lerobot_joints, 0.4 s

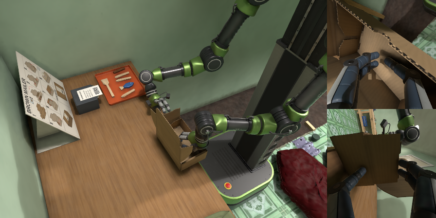R joints 17 13 69 51 -97 -107, 517 -126 90, 2 100 6, 0 -6 100, 72, tips 0 -45 145, 12 45 147, -12 44 147. L joints -21 4 96 -2 -103 -44, 496 8 26, 26 -53 -80, -36 72 -60, 11, tips 0 15 145, 12 -13 147, -12 -14 147. Torso joints 652. Base. Camera 915 513 1019, -34 -56 -76, -88 46 5
{"right_j1.pos": 16.9, "right_j2.pos": 12.8, "right_j3.pos": 68.6, "right_j4.pos": 51.0, "right_j5.pos": -97.5, "right_j6.pos": -106.5, "right_grip.pos": 57, "right_thumb_x.pos": 0.0, "right_thumb_y.pos": -44.5, "right_thumb_z.pos": 145.5, "right_index_x.pos": 11.5, "right_index_y.pos": 45.2, "right_index_z.pos": 146.6, "right_middle_x.pos": -11.5, "right_middle_y.pos": 43.8, "right_middle_z.pos": 146.6, "left_j1.pos": -20.5, "left_j2.pos": 4.1, "left_j3.pos": 96.3, "left_j4.pos": -2.3, "left_j5.pos": -102.9, "left_j6.pos": -43.5, "left_grip.pos": 9, "left_thumb_x.pos": 0.0, "left_thumb_y.pos": 14.8, "left_thumb_z.pos": 145.2, "left_index_x.pos": 11.5, "left_index_y.pos": -13.2, "left_index_z.pos": 146.8, "left_middle_x.pos": -11.5, "left_middle_y.pos": -13.6, "left_middle_z.pos": 146.7, "t1.pos": 651.6, "forward.pos": 0.0, "left.pos": 0.0, "turn_left.pos": 0.0}

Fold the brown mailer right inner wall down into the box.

{"right_j1.pos": 13.7, "right_j2.pos": 11.8, "right_j3.pos": 74.6, "right_j4.pos": 40.6, "right_j5.pos": -98.1, "right_j6.pos": -104.8, "right_grip.pos": 46, "right_thumb_x.pos": 0.0, "right_thumb_y.pos": -34.2, "right_thumb_z.pos": 145.4, "right_index_x.pos": 11.5, "right_index_y.pos": 43.9, "right_index_z.pos": 146.5, "right_middle_x.pos": -11.5, "right_middle_y.pos": 38.1, "right_middle_z.pos": 146.5, "left_j1.pos": -20.4, "left_j2.pos": 4.0, "left_j3.pos": 95.0, "left_j4.pos": -2.4, "left_j5.pos": -102.1, "left_j6.pos": -43.5, "left_grip.pos": 31, "left_thumb_x.pos": 0.0, "left_thumb_y.pos": 42.8, "left_thumb_z.pos": 150.2, "left_index_x.pos": 11.5, "left_index_y.pos": -13.6, "left_index_z.pos": 146.3, "left_middle_x.pos": -11.5, "left_middle_y.pos": -13.3, "left_middle_z.pos": 146.6, "t1.pos": 650.8, "forward.pos": 0.0, "left.pos": 0.0, "turn_left.pos": 0.0}
